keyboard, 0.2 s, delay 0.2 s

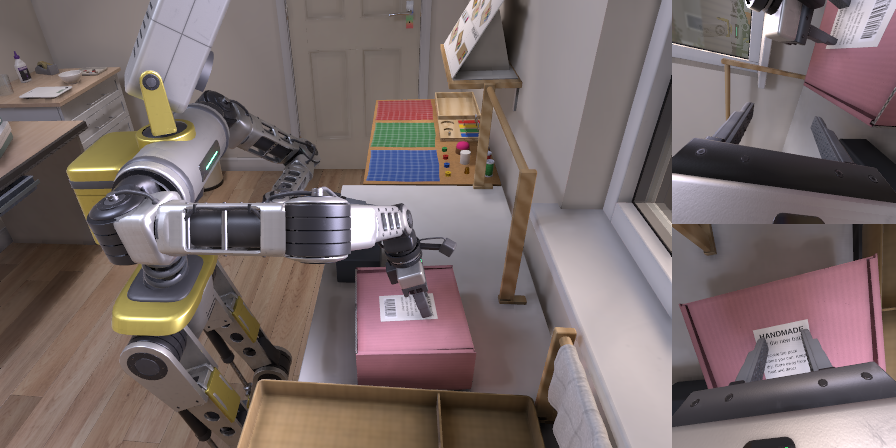R 138 692 746, 31 95 -1, -2 0 -100, 47. L 35 601 899, 97 24 -8, -23 97 2, 81. Base. Camera 810, -3 55 83, 100 6 0

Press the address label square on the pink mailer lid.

R> d10 s1
